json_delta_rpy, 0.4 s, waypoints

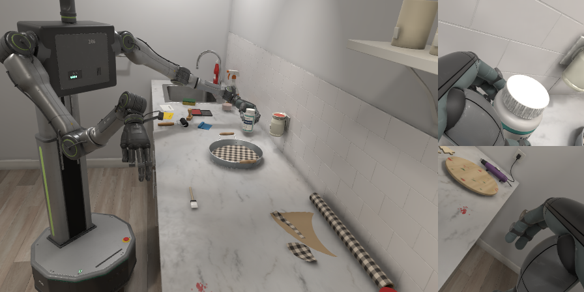R 749 -241 1121, 20 -16 -97, 75 -61 26, 70, tips 18 12 148, 29 100 149, 8 100 149, -12 48 78, -25 47 70. L 611 766 1012, 54 -68 -50, -78 -62 0, 54, tips 17 -18 148, 25 -89 149, 5 -91 149, -15 -88 145, -33 -87 130. Camera 1440 -909 1667, -48 78 -42, 83 55 8

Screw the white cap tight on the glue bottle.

{"right": {"position": {"x": 0.1, "y": -0.1, "z": -0.1}, "rotation": {"roll": 0.1, "pitch": 0.0, "yaw": 0.0}, "thumb": {"thumb_x": 0.0, "thumb_y": 0.3, "thumb_z": 0.0}, "middle": {"middle_x": 0.5, "middle_y": 0.4, "middle_z": 0.0}, "little": {"little_x": 0.4, "little_y": 0.0, "little_z": 0.2}}, "left": {"position": {"x": -0.5, "y": 3.8, "z": -30.3}, "rotation": {"roll": 0.2, "pitch": 0.0, "yaw": 0.7}, "grip": 0.35, "thumb": {"thumb_x": 0.8, "thumb_y": -41.0, "thumb_z": -10.9}, "index": {"index_x": -0.8, "index_y": 21.7, "index_z": -4.6}, "middle": {"middle_x": 1.0, "middle_y": 13.9, "middle_z": -3.8}, "ring": {"ring_x": 1.0, "ring_y": 7.6, "ring_z": -1.0}, "little": {"little_x": 0.1, "little_y": 0.2, "little_z": 0.0}}}
